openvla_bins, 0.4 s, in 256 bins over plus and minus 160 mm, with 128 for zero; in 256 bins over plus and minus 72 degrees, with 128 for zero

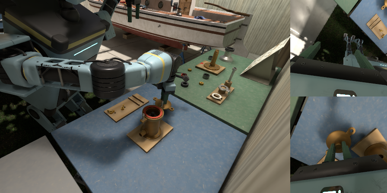R 94 18 772, -6 80 60, 19 60 -78, 22. L -66 -455 884, -5 80 60, -30 56 -77, 110. Base. Camera 536, 5 -80 -60

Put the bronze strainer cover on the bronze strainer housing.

131 75 85 128 132 130 1 128 128 128 128 128 128 255 128 128 128
